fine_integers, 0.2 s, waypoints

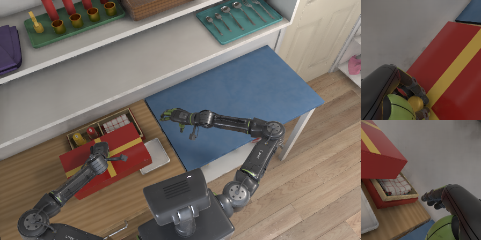R 542 -207 944, 34 25 -91, 72 55 42, 96, tips 15 -12 123, 21 106 124, 4 106 125, -13 107 122, -28 104 102. L 522 141 979, 14 4 -99, -95 29 -12, 6, tips 15 -38 122, 21 -55 124, 5 -63 124, -13 -57 121, -27 -59 109. Base. Camera -190 92 2206, 49 -23 -84, -48 -88 -4
54163,-20657,94406,12818,25887,5741,9600,1503,-1225,12284,2083,10606,12407,369,10648,12517,-1258,10669,12173,-2825,10448,10216,52155,14137,97858,-17957,24118,-823,590,1522,-3816,12223,2087,-5525,12353,455,-6286,12449,-1251,-5709,12136,-2720,-5899,10931,0,0,0

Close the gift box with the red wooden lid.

54146,-20671,94383,12946,25883,5765,9600,1508,-1238,12280,2078,10594,12370,373,10668,12514,-1253,10664,12177,-2763,10378,10235,57022,11153,97973,-18208,24115,-857,0,1423,-5322,11718,2032,-4673,11967,502,-4985,11849,-1241,-5416,12037,-2716,-5895,10933,-10,-15,-3
